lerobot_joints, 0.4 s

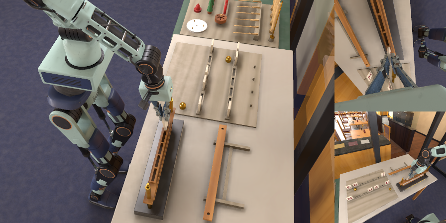R joints 89 34 67 125 -36 41 -90, 387 -182 175, 14 9 -99, -99 -1 -14, 7. Torso joints 414. Base. Camera 565 -934 1145, -14 62 -77, 98 22 0
{"j1.pos": 88.9, "j2.pos": 34.1, "j3.pos": 67.4, "j4.pos": 125.0, "j5.pos": -36.2, "j6.pos": 41.0, "j7.pos": -90.2, "grip.pos": 5, "t1.pos": 414.1, "forward.pos": 0.0, "left.pos": 0.0, "turn_left.pos": 0.0}

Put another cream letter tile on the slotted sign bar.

{"j1.pos": 77.5, "j2.pos": 33.8, "j3.pos": 61.2, "j4.pos": 121.3, "j5.pos": -39.1, "j6.pos": 46.7, "j7.pos": -83.6, "grip.pos": 0, "t1.pos": 414.1, "forward.pos": 0.0, "left.pos": -0.1, "turn_left.pos": 0.0}
